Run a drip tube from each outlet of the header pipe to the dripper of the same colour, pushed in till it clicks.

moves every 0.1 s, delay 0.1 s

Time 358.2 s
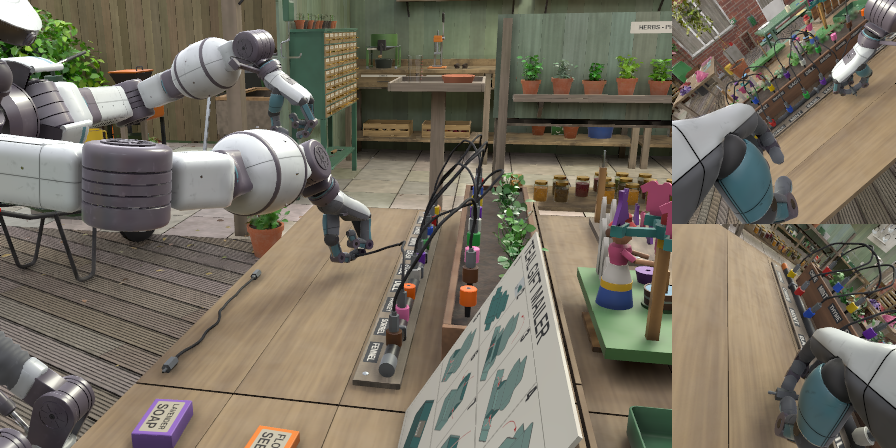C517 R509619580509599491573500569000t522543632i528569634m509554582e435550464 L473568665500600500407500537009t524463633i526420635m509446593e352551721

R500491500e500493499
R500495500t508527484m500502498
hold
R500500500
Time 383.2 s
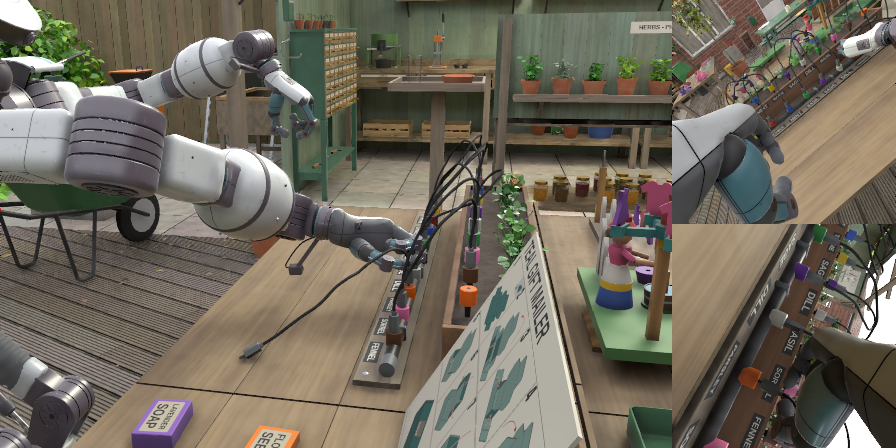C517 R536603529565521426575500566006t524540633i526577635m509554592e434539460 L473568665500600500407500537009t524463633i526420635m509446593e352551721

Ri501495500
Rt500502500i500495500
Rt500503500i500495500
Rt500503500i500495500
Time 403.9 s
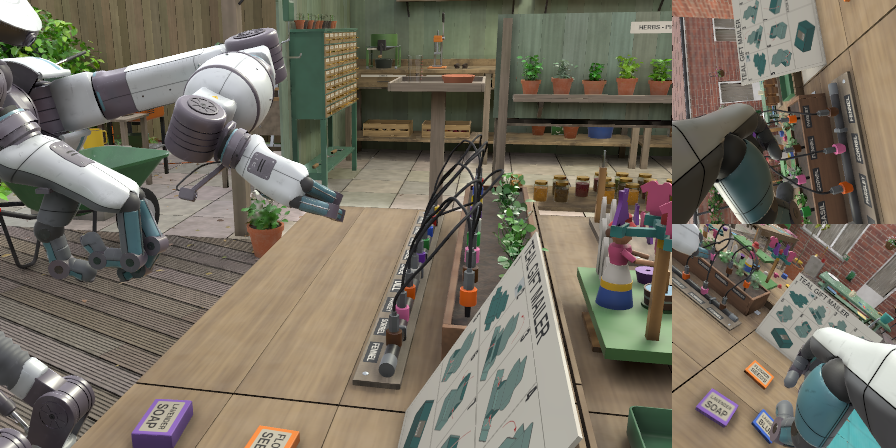C517 R442568417501600500600499497010t524537633i526580635m508554593e311541378 L499573516562561549437501578021t524471633i525413635m508445593e457519625

L490493548486487517500e489508553
L491492549485487516500e485508557
Re501500500 L492495550485487516500e482512558
L493494550484487515500e478514560
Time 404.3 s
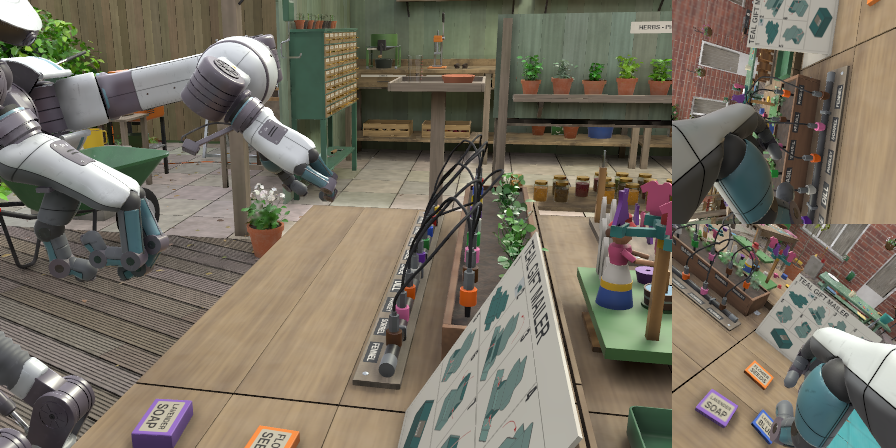C517 R442568418500600500600500497010t524537633i526580635m508554593e311541378 L493571536537582542424500566021t524471633i525413635m508445593e451523648

L493493551483488513500e474514560
L491496553483488512500e468515562
L491495554483488512500e462513561
L491495555484489511500e457514560
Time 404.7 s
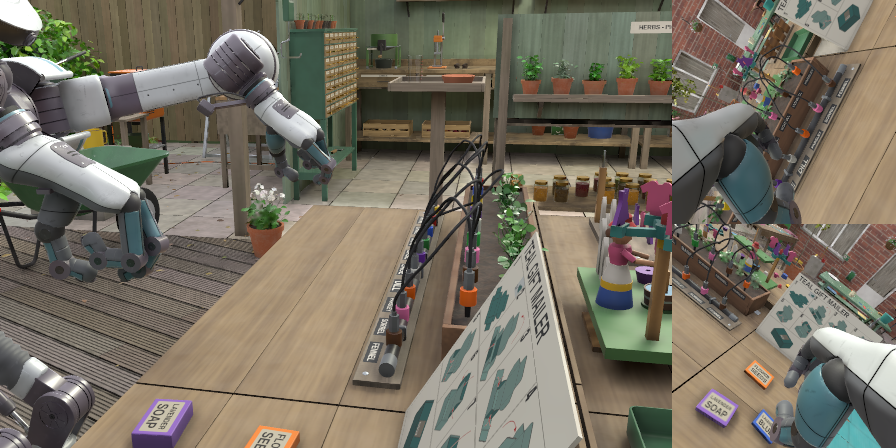C517 R442568418501600500600499497010t524537633i526580635m508554593e311540378 L488570557515596524414501551021t524471633i525413635m508445593e436529674

L491495555485490509500e453515557
L491497550488492507500e454514550
L493497543491494505500e459509539
L495498529494496504500
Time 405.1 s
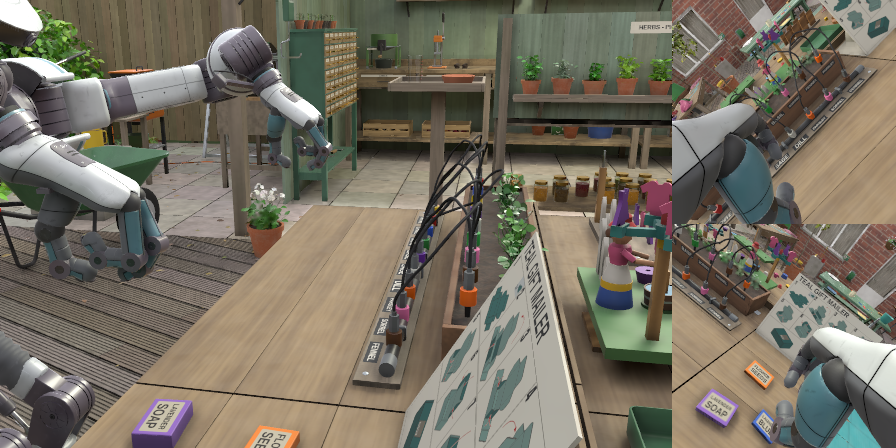C517 R442568418501600500600499497010t524537633i526580635m508554593e311540378 L483568578503600505408501540021t524471633i525413635m508445593e417534695

L497499517496498502500
L499500508499499501500
hold
L501500500
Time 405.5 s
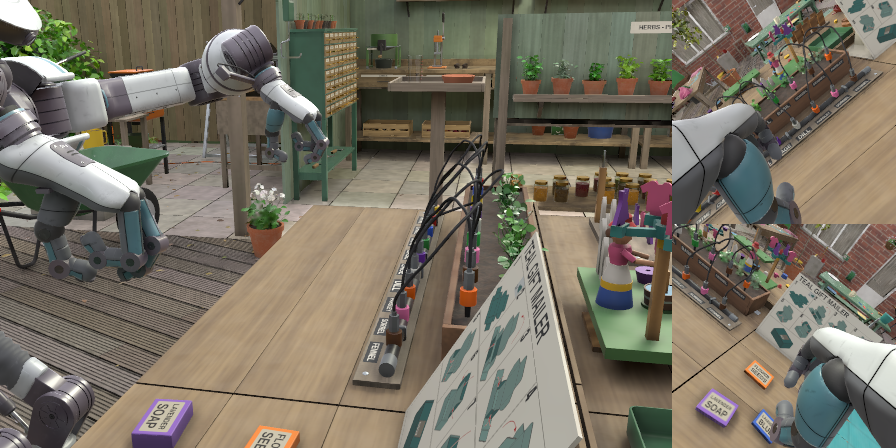C517 R442568417500600500600500497010t524537633i526580635m508554593e311540378 L481568585500600500407500537021t524471633i525413635m508445593e412535699

hold
hold
hold
hold
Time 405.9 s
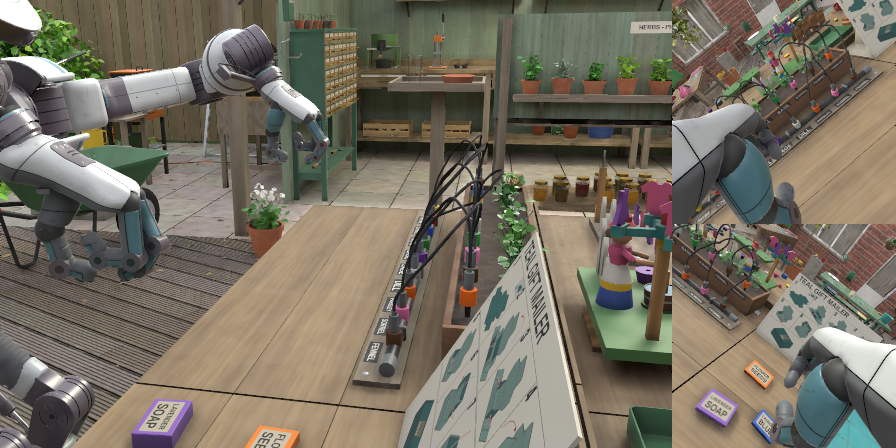C517 R442568418500600500600500497010t524537633i526580635m508554593e311540378 L482568585500600500407500537021t524471633i525413635m508445593e412535699

hold
hold
hold
hold
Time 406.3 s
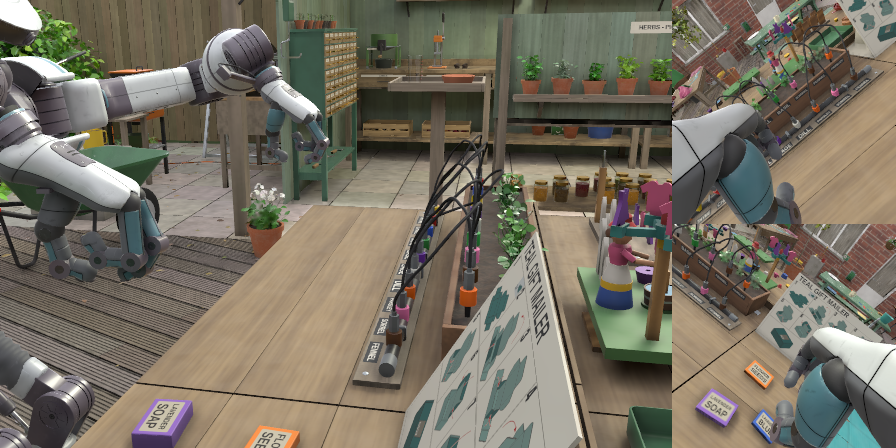C517 R442568418500600500600500497010t524537633i526580635m508554593e311540378 L482568585500600500407500537021t524471633i525413635m508445593e412535699

hold
hold
hold
hold
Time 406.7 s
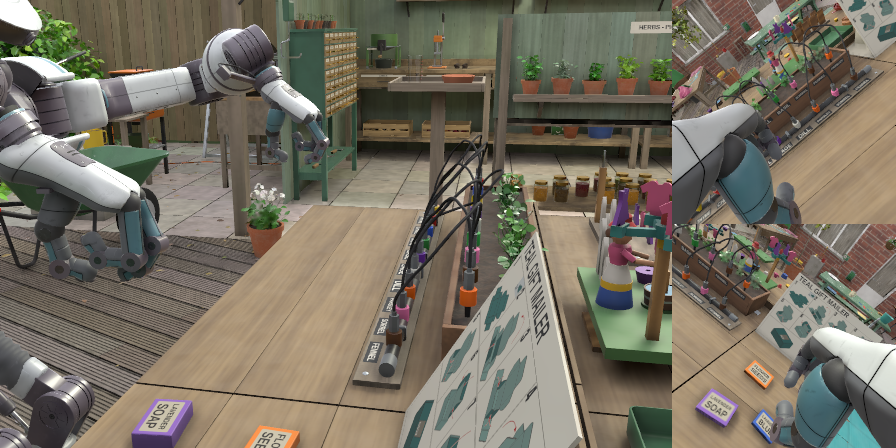C517 R442568418500600500600500497010t524537633i526580635m508554593e311540378 L482568585500600500407500537021t524471633i525413635m508445593e412535699

done
